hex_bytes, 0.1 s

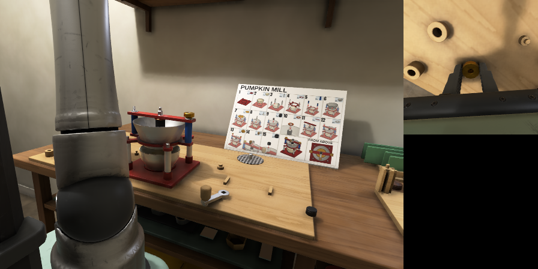R -334 277 723, 0 100 0, 93 0 37, 29. Base. Camera 1117, 1 26 97, 100 -5 0

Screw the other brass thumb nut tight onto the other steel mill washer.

8008007FC8018007F2FFF800800800
